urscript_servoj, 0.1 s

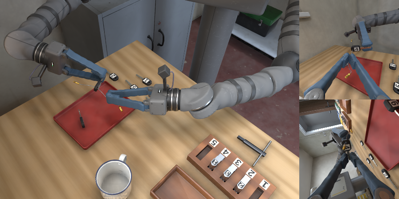R joints 59 49 -51 57 -76 115 -35, 583 -284 1027, -8 97 -24, -4 -24 -97, 6. L joints 58 6 -61 65 -75 40 -96, 641 -226 1016, 18 -97 -14, -93 -12 -34, 0. Camera 1046 7 1586, -59 -18 -78, -32 95 3
servoj([1.0231, 0.8573, -0.8955, 0.9968, -1.3303, 2.0061, -0.6160]) # right
rq_move(243) # right
servoj([1.0081, 0.0981, -1.0565, 1.1366, -1.3055, 0.6918, -1.6795]) # left
rq_move(255) # left

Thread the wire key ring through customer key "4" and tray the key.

servoj([1.0158, 0.8642, -0.8861, 1.0138, -1.3252, 1.9839, -0.5995]) # right
rq_move(255) # right
servoj([1.0226, 0.0672, -1.0670, 1.1161, -1.3166, 0.6708, -1.6538]) # left
